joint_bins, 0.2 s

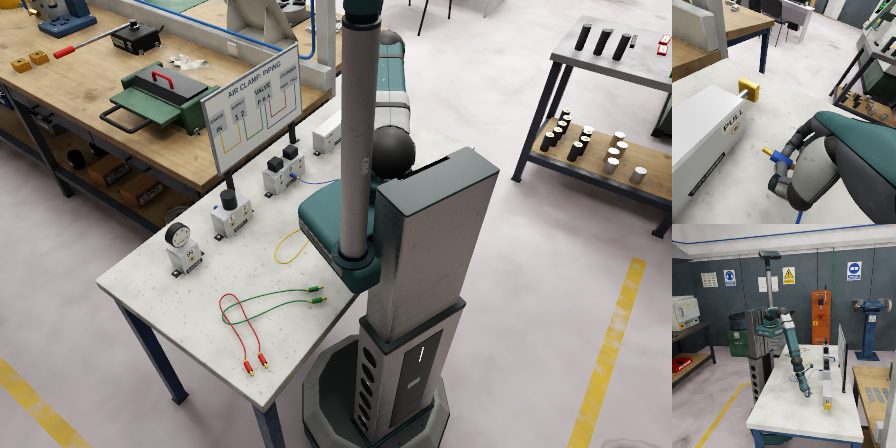R joints 35 72 78 -1 43, 617 -347 48, 27 31 -91, 35 -91 -21, 1, tips 18 34 106, 19 56 107, 6 45 63. Torso joints 840. Base. Camera -563 536 1105, 58 -37 -72, -54 -84 0

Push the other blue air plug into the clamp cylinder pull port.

128 138 109 137 128 0 128 128 128 128 128 128 128 128 128 128 128 128 128
